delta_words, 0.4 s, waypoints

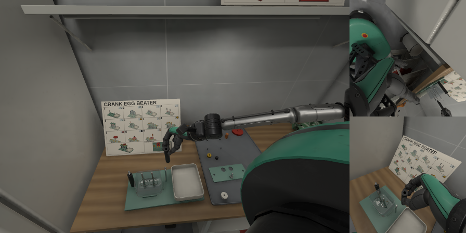R -26 439 374, -40 90 -18, -51 -6 86, 10, tips 15 33 124, 24 60 126, 6 57 124, -10 43 56, -22 42 51. L -344 668 11, 55 -18 82, -6 -98 -18, 96, tips 15 12 123, 21 -106 124, 4 -106 125, -13 -107 122, -28 -104 102. Base. Head -34 36. Camera 1502, 0 59 81, 100 0 0

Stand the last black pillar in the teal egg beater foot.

R left 7 up 8 near 16 tipnear 4 cw 5 tipleft 3 close 10t503513496i498489496m500497499r500500500l501499501 B500500500
